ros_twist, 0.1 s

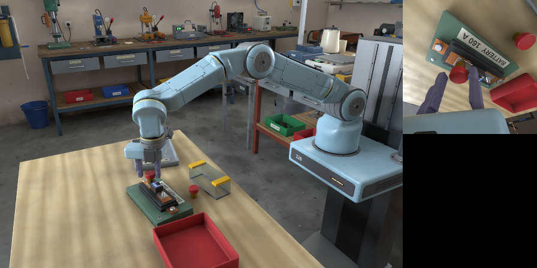R 740 -19 931, 0 1 -100, -84 55 1, 40. Base. Camera 945 729 1399, -38 -82 -42, -90 43 -2

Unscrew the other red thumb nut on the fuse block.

twist: {linear: {x: 0.032, y: 0.026, z: -0.001}, angular: {x: -0.04, y: 0.01, z: -2.05}}
gripper: {position: 0.041}
cmd_vel: {linear: {x: 0.000, y: 0.000}, angular: {z: 0.00}}
